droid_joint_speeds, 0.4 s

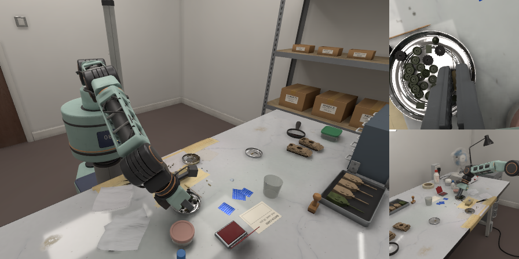R joints 15 79 9 33 26 68 74, 819 -38 -3, 16 53 -83, 98 -15 10, 5. Torso joints 35. Camera 1165 -350 484, -66 60 -44, 66 75 2

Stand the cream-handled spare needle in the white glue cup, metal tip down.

[0.01, 0.02, 0.00, -0.03, 0.00, 0.01, 0.01, 1.00, 0.000]
